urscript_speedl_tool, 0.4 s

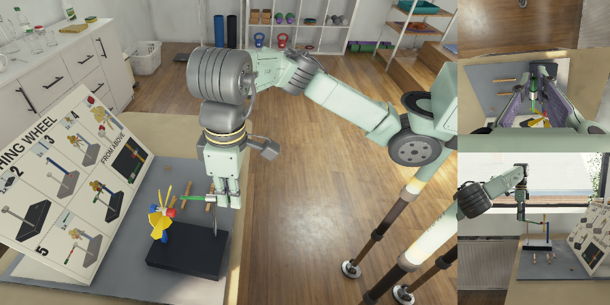R -2 387 308, 4 100 -1, -21 0 -98, 13. Base. Camera 1405, -1 67 75, 100 1 0

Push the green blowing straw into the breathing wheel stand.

speedl(in_tool([0.001, 0.000, -0.002, 0.00, 0.00, -0.01]), a=5)
rq_move(254)
set_base([0.000, 0.000, 0.000])
